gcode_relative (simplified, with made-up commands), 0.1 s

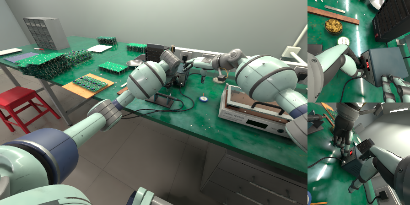R 765 76 78, 44 26 -86, 17 92 37, 96, tips 15 -12 123, 20 103 125, 4 107 125, -13 107 122. L 727 164 35, 66 -44 -60, -1 -81 58, 9, tips 15 -30 125, 15 -65 126, 6 -43 74, -10 -40 66. Camera 123 34 379, 72 30 -62, 39 -92 0

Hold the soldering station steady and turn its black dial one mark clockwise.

T1 G91 G1 X0.0 Y0.0 Z0.0 A0.0 B0.0 C0.0 S87.5
T1 M100 (index) -0.1 1.0 -0.2
T2 G91 G1 X0.0 Y0.0 Z0.0 A0.7 B-0.2 C0.0 S6.3
T2 M100 (index) 0.5 3.7 -0.9
